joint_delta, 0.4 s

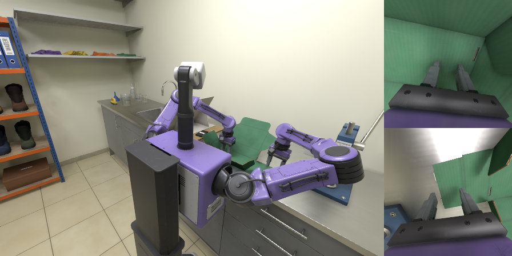R joints 132 51 52 106 -36 -92 71, 490 -227 50, 1 9 -100, 1 100 9, 55. L joints 134 15 44 97 -26 -73 73, 494 73 15, 0 0 -100, 0 100 0, 40. Torso joints 675. Base. Camera -376 -427 579, 68 63 -37, 68 -73 2

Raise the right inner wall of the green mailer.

R468498485508459545483500 L497499499503497506500501 B500500500
